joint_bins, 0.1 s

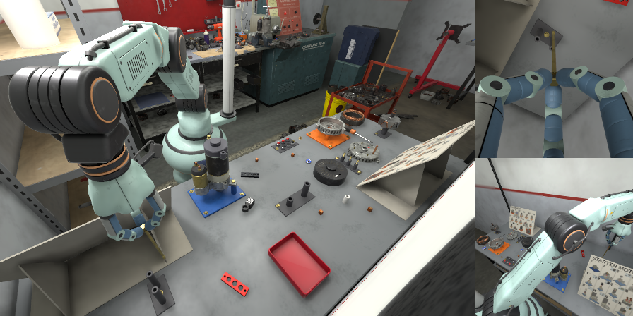R joints 34 38 49 3 89 -39, 515 -333 306, -1 1 -100, 100 9 -1, 6, tips 0 -10 145, 9 6 146, -10 5 147. Torso joints 308. Base. Camera 802 -302 658, -64 41 -65, 55 84 -1

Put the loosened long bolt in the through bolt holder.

130 139 112 128 132 151 0 128 128 128 128 128 128 128 128 128 128 128 128 128
